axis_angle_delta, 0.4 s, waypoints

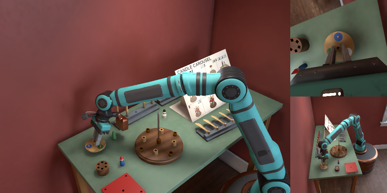R 727 564 48, 5 38 -92, 99 -15 -1, 20. Camera -178 1022 961, 63 -55 -56, -68 -74 -4

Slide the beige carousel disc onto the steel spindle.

position: -7.7 -9.8 12.9; rotation: -0.13 -0.03 0.99 23.1; gripper: 0.0
